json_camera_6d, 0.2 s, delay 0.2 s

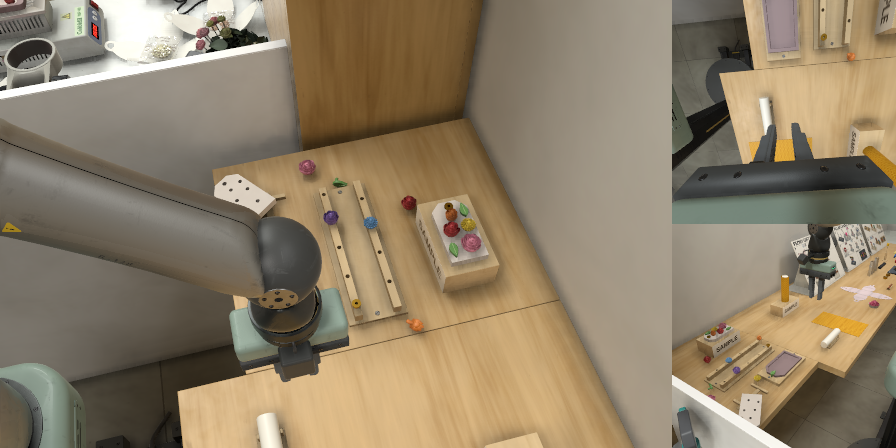R -43 160 725, 4 57 82, 97 -21 11, 21. Camera 1684, -4 -57 -82
{"arm": {"position": [-0.043, 0.160, 0.725], "rotation": [-0.235, -0.790, 0.566, 0.971, -0.212, 0.107], "gripper": 0.021}}

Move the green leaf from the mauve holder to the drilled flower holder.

{"arm": {"position": [-0.063, 0.108, 0.822], "rotation": [-0.235, -0.792, 0.564, 0.971, -0.212, 0.107], "gripper": 0.021}}
